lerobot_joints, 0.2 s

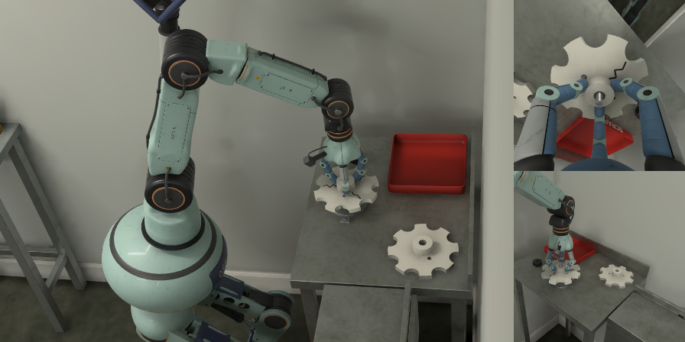R joints -12 2 111 -3 57 -87, 383 76 77, -1 -1 -100, -18 98 0, 39, tips 0 -27 147, 23 14 147, -25 15 147. Torso joints 151. Camera 685 -1325 1425, -26 70 -66, 96 21 -16
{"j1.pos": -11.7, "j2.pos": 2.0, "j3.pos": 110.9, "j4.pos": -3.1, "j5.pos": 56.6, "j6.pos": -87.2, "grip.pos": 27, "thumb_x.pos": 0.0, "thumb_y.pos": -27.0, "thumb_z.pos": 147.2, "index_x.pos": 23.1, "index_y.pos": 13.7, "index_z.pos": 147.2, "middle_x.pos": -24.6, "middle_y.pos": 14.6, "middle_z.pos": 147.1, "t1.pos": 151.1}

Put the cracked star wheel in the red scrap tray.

{"j1.pos": -11.7, "j2.pos": 2.0, "j3.pos": 111.0, "j4.pos": -3.1, "j5.pos": 56.6, "j6.pos": -87.2, "grip.pos": 15, "thumb_x.pos": 0.0, "thumb_y.pos": -7.0, "thumb_z.pos": 137.2, "index_x.pos": -0.9, "index_y.pos": -0.3, "index_z.pos": 132.2, "middle_x.pos": 0.4, "middle_y.pos": -0.3, "middle_z.pos": 132.1, "t1.pos": 151.1}
